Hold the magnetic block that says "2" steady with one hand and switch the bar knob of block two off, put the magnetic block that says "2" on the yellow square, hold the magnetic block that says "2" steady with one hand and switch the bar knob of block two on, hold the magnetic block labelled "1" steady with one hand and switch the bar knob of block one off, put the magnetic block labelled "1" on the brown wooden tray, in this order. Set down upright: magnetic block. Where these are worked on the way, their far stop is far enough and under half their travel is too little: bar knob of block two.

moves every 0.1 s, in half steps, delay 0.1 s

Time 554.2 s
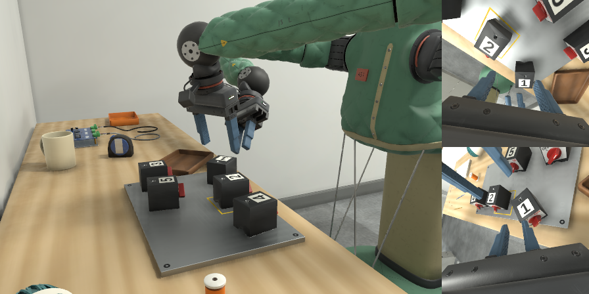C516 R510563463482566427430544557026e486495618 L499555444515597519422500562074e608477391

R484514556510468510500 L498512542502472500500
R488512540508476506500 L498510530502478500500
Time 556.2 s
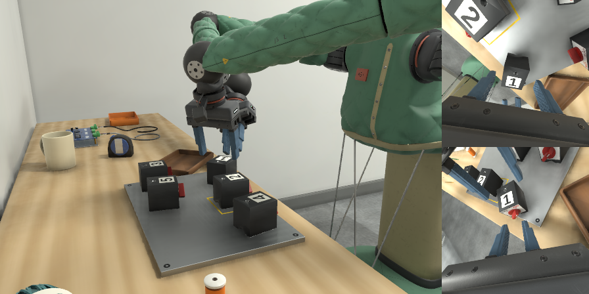C516 R506567473493570429417535543026e488484628 L499565454511597523411500546074e605479392

R500510488 L506540512500500500460
R498510488 L504520510500500500460
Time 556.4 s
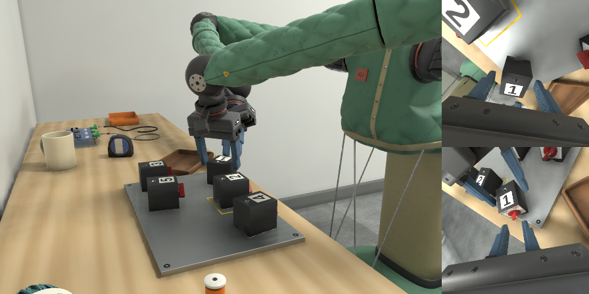C516 R506569471493570429417535543026e488485627 L499571455512597523411500545074e604482391

R500512490500500502500e498506474 L504506506500500500460
R500514486e498506468 L502500504500500500460
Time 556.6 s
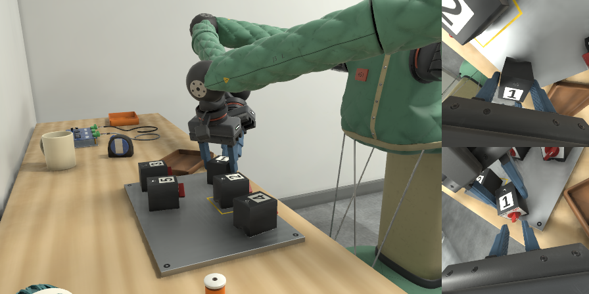C516 R506570470492570429416535543026e487486625 L499573456512597523411500545050e604483391

R500516482e496516468 L502498504500500500490
R498516482e496520470 L502498504500500500490
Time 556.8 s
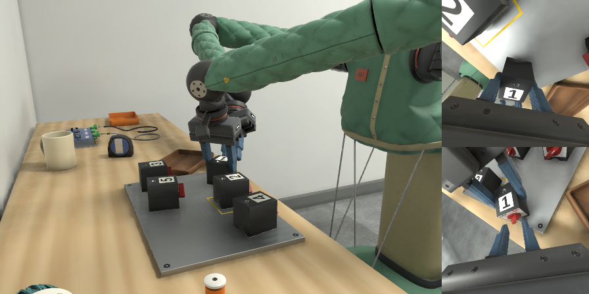C516 R506572468492570429416534543026e487486623 L499573456512597523411500545050e604483391

R498514486e496518478 L502498504500500500490
Re498512482
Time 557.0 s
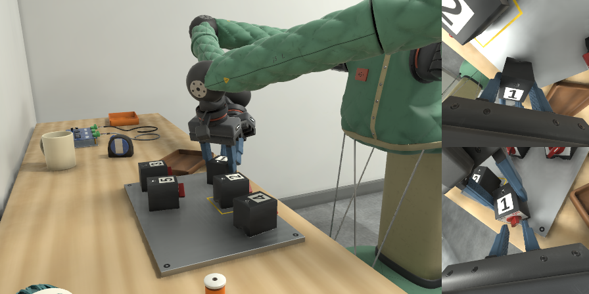C516 R505574466492570429416534543026e487488621 L499573456512597523411500545050e603483391

hold
R502496502
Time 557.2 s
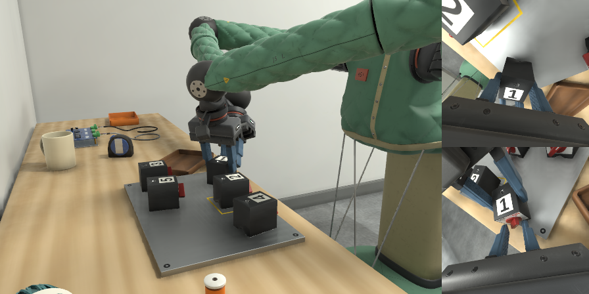C516 R505575465492570429416534543026e487489619 L499573456512597523411500545050e604483391

R502498502500500500474
hold
R502498500
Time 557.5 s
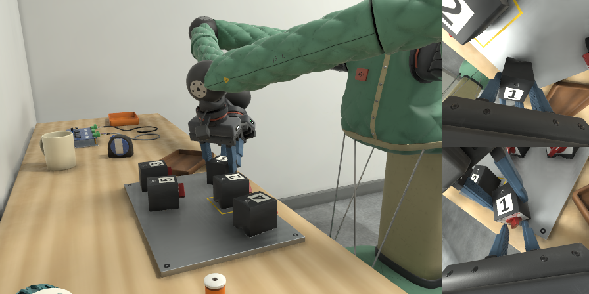C516 R505575465492570429416534543025e487489619 L499573456512597523411500545050e604483391

hold
hold
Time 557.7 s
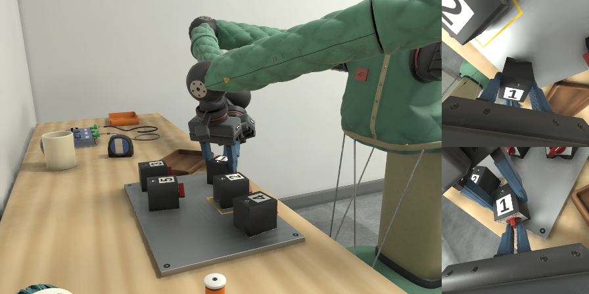C516 R505575465492570429416534543007e487489620 L500573456512597523411500546050e603483391

hold
hold
R502502500504500506500
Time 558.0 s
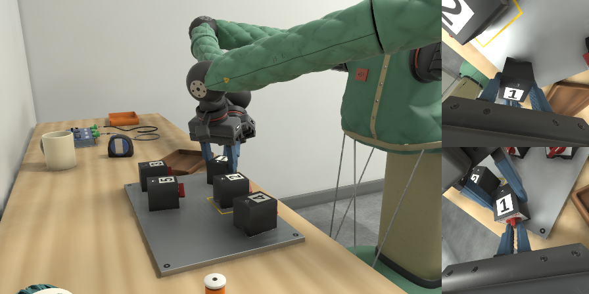C516 R505575465491570429416533543008e487489619 L500573456512597523411500546050e603483391

R502502500508500514500
R502502500512498524500
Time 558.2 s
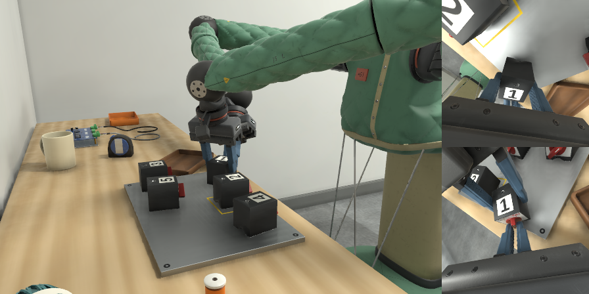C516 R505575465489571430415530544008e487489619 L500573456512597523411500546050e604483391

R502502500516498530500
R500502500518498532500
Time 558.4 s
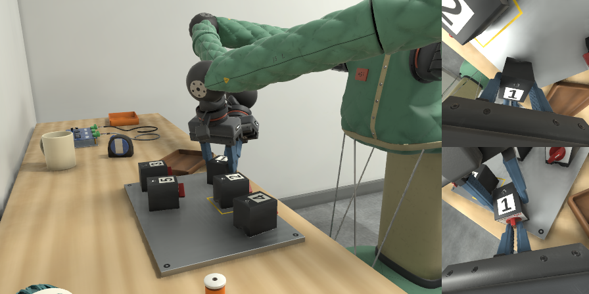C516 R505575465482573434413519545008e487486616 L500573456512597523411500546050e603483391

R500502500518500534500e512464440
R500502502518498534500
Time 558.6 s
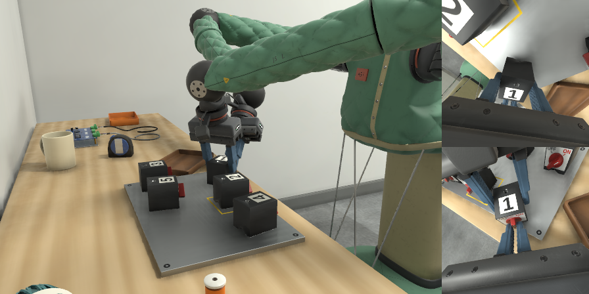C516 R505575465472574439411504546008e488483611 L500573456512597523411500546050e603483391

R500500502518498534500
R500500502518500532500
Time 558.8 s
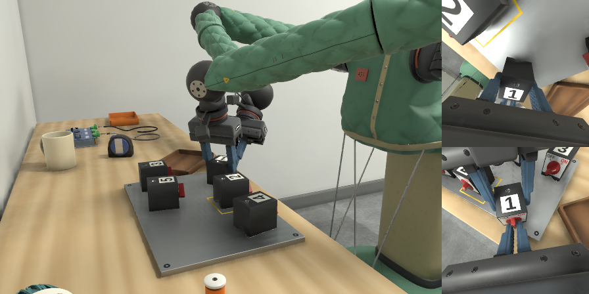C516 R504575465462573444411489545008e490478605 L500573456512597523411500546050e603483391

R500500502518500534500e523468428
R500500502518500534500
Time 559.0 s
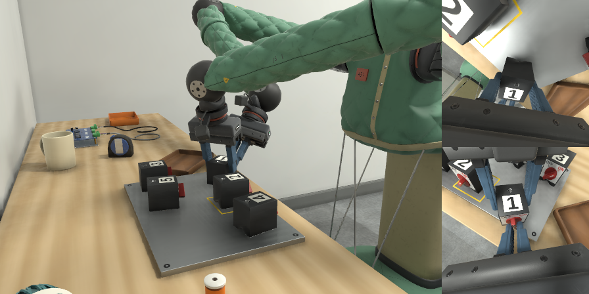C516 R504575466453572448414475545008e492474599 L499573456512597523411500546050e603483391

R500500502520500534500
R498500502520500534500
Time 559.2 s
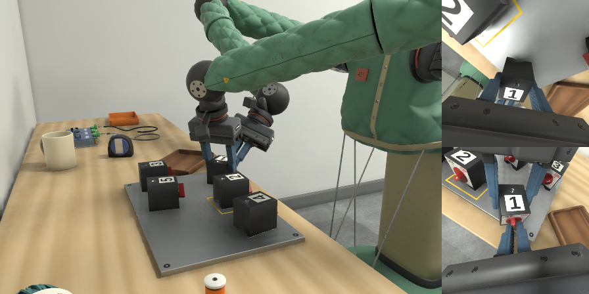C516 R504575466444568453418462543008e495470592 L500573456512597523411500546050e603483391

R498500502520498534500
R498500502518500532500e529484430
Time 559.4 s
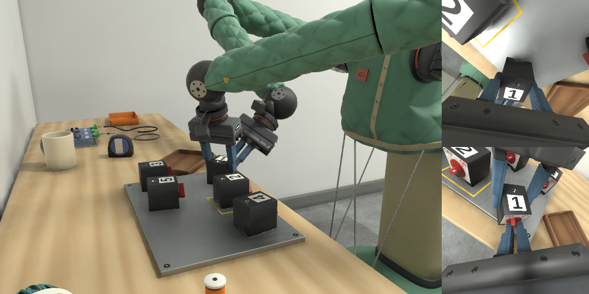C516 R504574466435563458424448539008e498466585 L500573456512597523411500546050e603483391

R498500502516500528500
R500500500510500518500
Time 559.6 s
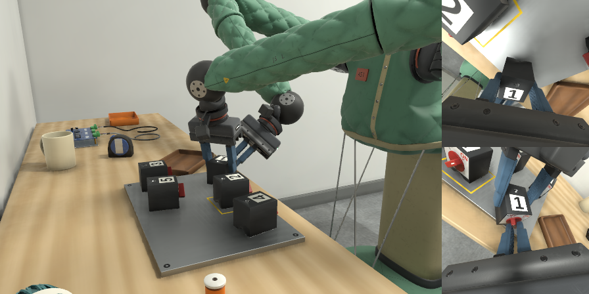C516 R504574466428557461431437536008e501464578 L499573456512597523411500546050e603483391

R500500502506500508512
hold
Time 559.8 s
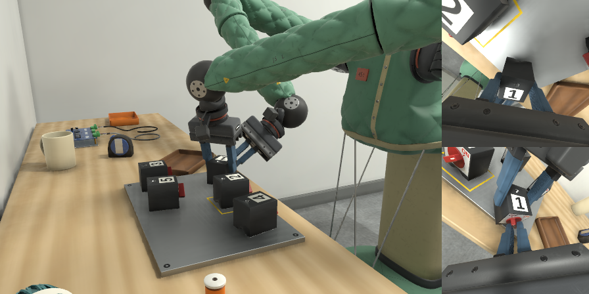C516 R504574466425554463435432534008e503462573 L500573456512597523411500546050e603483391

hold
hold
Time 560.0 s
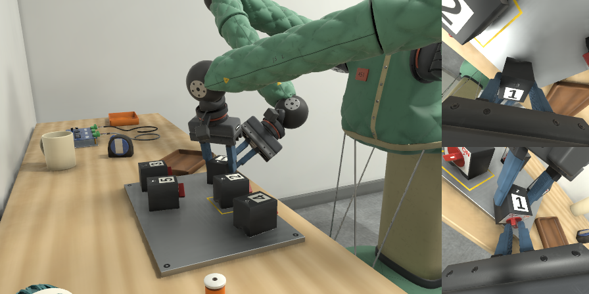C516 R504575466424554463435432533020e504462573 L500573456512597523411500546050e603483391

hold
R502496502
hold
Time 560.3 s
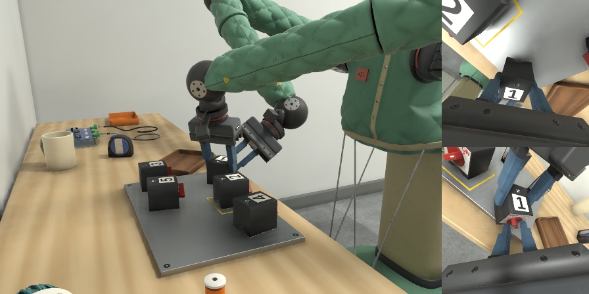C516 R504575466425555464435432533020e504462572 L500573456512597523411500545050e603483391

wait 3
R500496504
hold
hold
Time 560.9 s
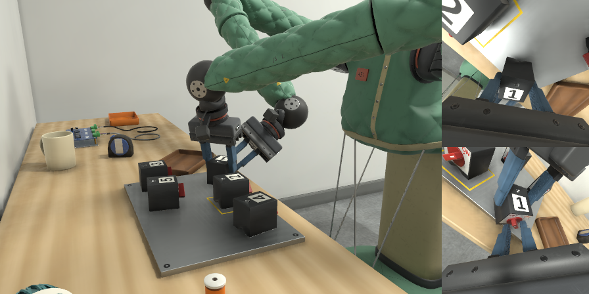C516 R503575466425555464435432533020e504462573 L500573456512597523411500545050e603483391

hold
R506490504 L502496502
R514482508 L502494502
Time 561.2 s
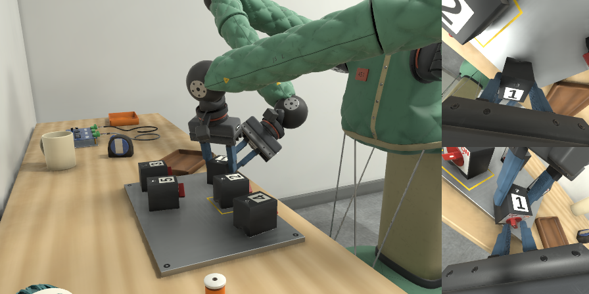C516 R503575466425555464435432533020e504462573 L500573456512597523411500545050e603483391

R526468514e506484502 L502486502
R534458518e510474504 L498478506
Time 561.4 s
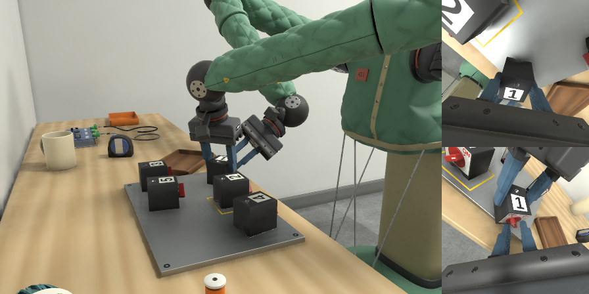C516 R505573467425555464435432533020e504461573 L500573456512597523411500545050e603483391

R538452520e510472506 L488470522e474494518
R532452520e508476508 L476466540e458490528
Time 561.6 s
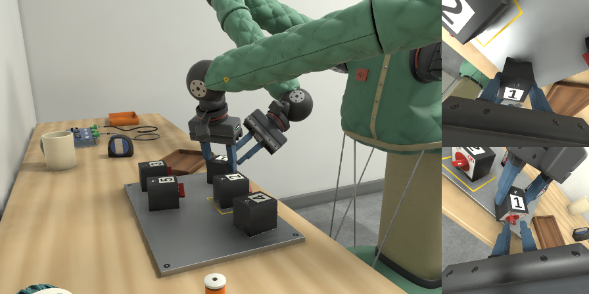C516 R508569468425555463435432533020e505457574 L499572456512597523411500545050e603483391

R526456516 L458462566e434492542
R520458512 L443464584e420498551
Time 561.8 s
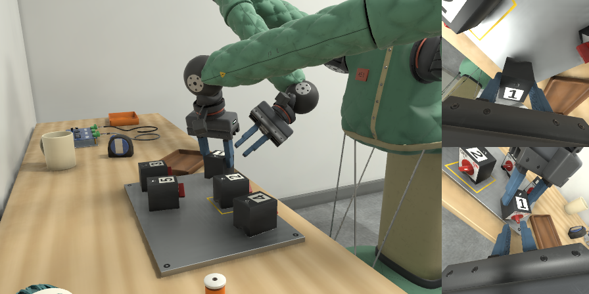C516 R512564470425554463435432533020e507453576 L497570459512597523411500545050e600481394

R516460510 L437476594e410502561
R516458508 L435486598e408506567
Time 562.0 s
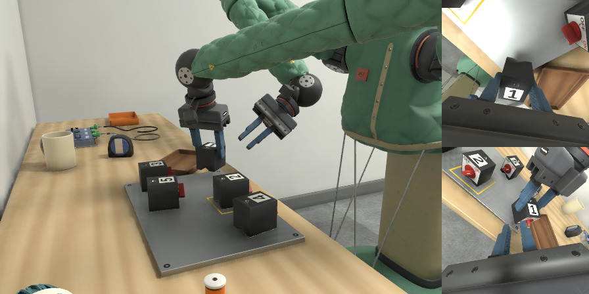C516 R514560471425555463435432533020e508450577 L491567468512597523411500545050e593479399

R518460508 L437492598e409514569
R518462508 L441498592e413520569
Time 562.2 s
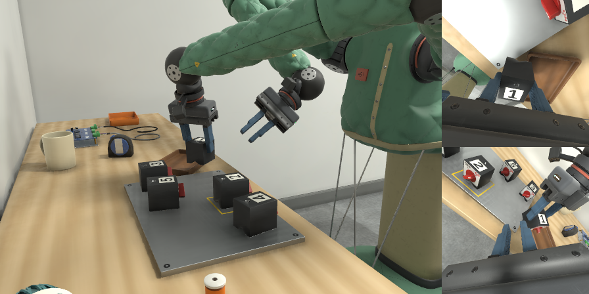C516 R515556472425555463435432533020e509447578 L484566478512597523411500545050e584478405

R514466508 L451504576e428524559
R510474506 L462502560e442524550
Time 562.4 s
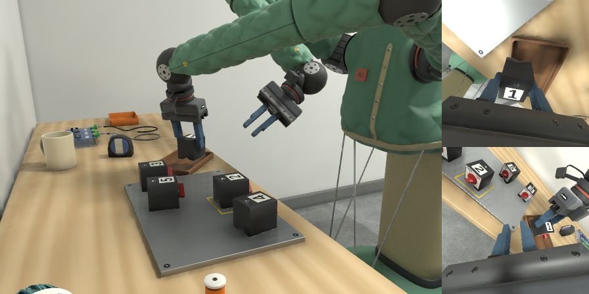C516 R517552472425555463435432533020e510444579 L478567488512597523411500545050e576479412

R508486504 L480498532e464522530
L492496514e478516518
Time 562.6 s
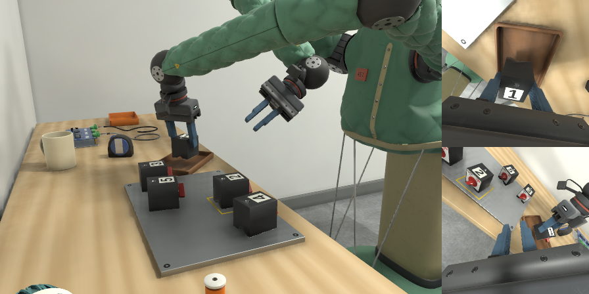C516 R518550473425555463435432533020e511443580 L474568494512597523411500545050e571480417

hold
hold
